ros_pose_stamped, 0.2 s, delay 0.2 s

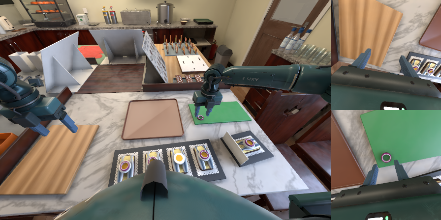R 486 -210 55, -1 0 -100, 2 -100 0, 46. L 358 330 149, 1 -1 -100, 7 -100 1, 80. Base. Camera 111 -6 469, 70 -5 -71, -7 -100 0
right_pose: {position: {x: 0.4861, y: -0.2097, z: 0.0546}, orientation: {x: 1.000, y: 0.008, z: -0.003, w: 0.000}}
right_gripper: {position: 0.0456}
left_pose: {position: {x: 0.3579, y: 0.3300, z: 0.1493}, orientation: {x: 0.999, y: 0.035, z: 0.006, w: 0.005}}
left_gripper: {position: 0.0804}
base: {forward: 0.0000, left: 0.0000, turn_left: 0.000}

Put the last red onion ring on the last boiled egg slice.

right_pose: {position: {x: 0.4945, y: -0.2141, z: 0.0545}, orientation: {x: 1.000, y: 0.008, z: 0.000, w: 0.001}}
left_pose: {position: {x: 0.3579, y: 0.3303, z: 0.1491}, orientation: {x: 0.999, y: 0.035, z: 0.006, w: 0.005}}
base: {forward: -0.0001, left: 0.0001, turn_left: 0.000}
